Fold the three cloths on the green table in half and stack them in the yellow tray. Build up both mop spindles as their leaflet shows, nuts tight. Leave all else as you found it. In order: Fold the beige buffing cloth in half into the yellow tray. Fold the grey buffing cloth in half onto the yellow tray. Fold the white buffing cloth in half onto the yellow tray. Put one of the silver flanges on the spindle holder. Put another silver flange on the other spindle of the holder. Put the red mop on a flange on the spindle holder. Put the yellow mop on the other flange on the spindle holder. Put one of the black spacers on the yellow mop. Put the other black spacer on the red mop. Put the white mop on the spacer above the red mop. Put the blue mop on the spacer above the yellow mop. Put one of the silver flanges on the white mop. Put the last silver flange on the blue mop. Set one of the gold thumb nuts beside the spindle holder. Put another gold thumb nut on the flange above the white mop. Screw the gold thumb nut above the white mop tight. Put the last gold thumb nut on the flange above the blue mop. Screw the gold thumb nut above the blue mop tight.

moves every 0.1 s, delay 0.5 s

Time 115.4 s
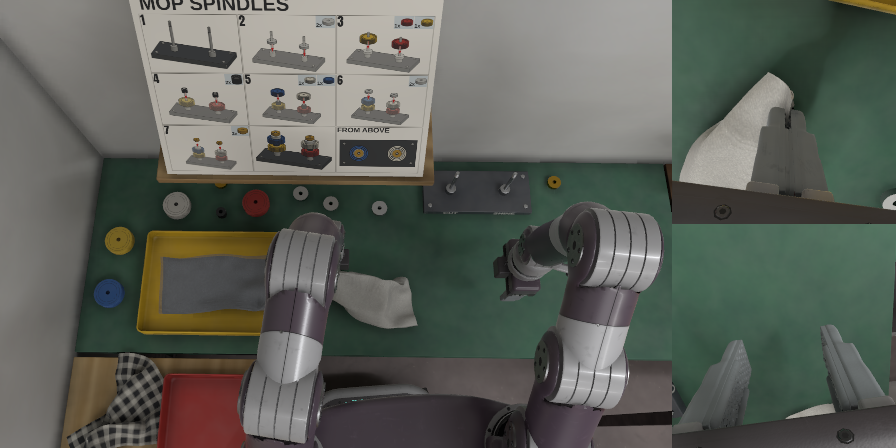C571 R581795319500600500499500400055e579671298 L492807328500600500502500600002e488687297

L493509501
L495507501
L497504501
hold
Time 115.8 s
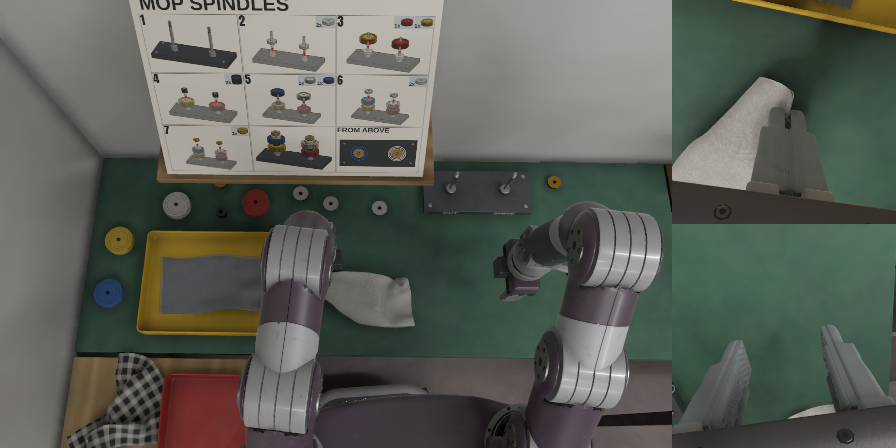C571 R581795319500600500499500400055e579671298 L489813329500600500502500600002e486692301

hold
hold
R495500500
R489501501
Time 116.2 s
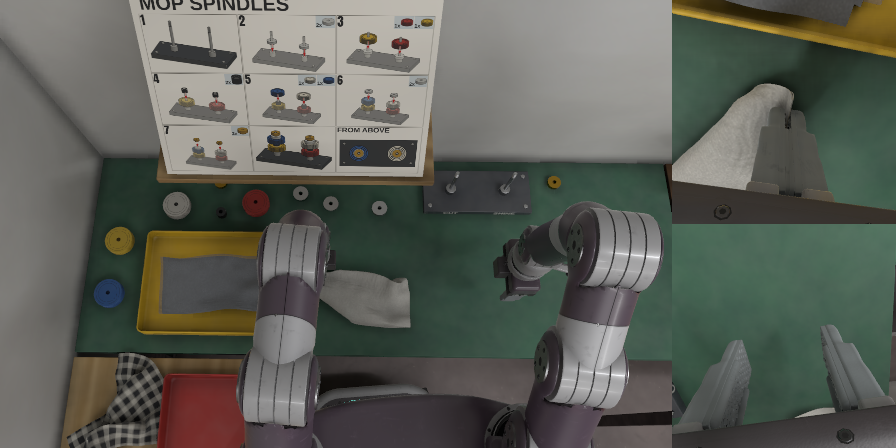C571 R581795319500600500499500400055e579671298 L486817330500600500502500600002e484696303

R480503502501501500500
R472504504 L499500499
R464506505500502500500
R458507506500502500497
R455508506500502500500
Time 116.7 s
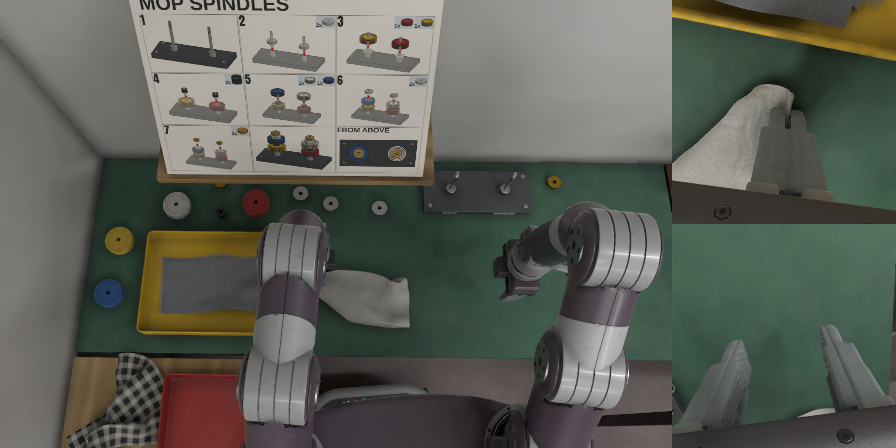C571 R580795319500600500499500400055e579671298 L486818330500600500502500600002e484696303

R454507506500502501500
R454507506500502501500
R454508506500502501500
R458509505500502501500 L499499499
